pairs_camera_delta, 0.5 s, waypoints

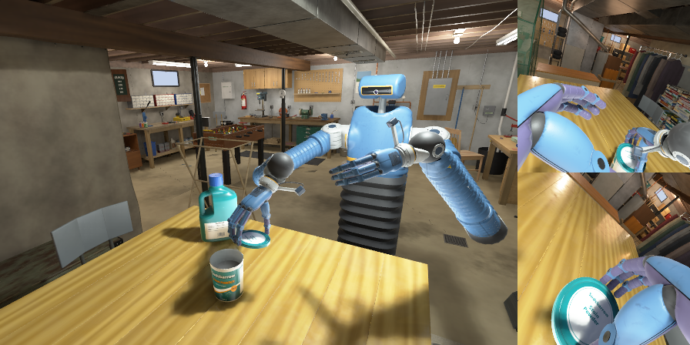R -17 194 815, -10 97 22, -75 7 -66, 104, tips 15 -17 142, 23 102 142, 6 103 142, -10 98 137. L 231 -6 739, -81 30 50, 48 -14 87, 116, tips 15 27 139, 23 -111 142, 6 -111 142, -11 -112 137. Camera 1589, -3 -95 -30

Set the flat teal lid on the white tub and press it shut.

R: position x=-82 y=+20 z=-21 rotation rx=-2.8 ry=+12.0 rz=+6.9 grip=-15 thumb thumb_x=+3 thumb_y=+27 thumb_z=+4 index index_x=-2 index_y=-17 index_z=+1 middle middle_x=+0 middle_y=-11 middle_z=+0 ring ring_x=+0 ring_y=+0 ring_z=+0 | L: position x=-98 y=+108 z=+10 rotation rx=+2.7 ry=+0.2 rz=-1.9
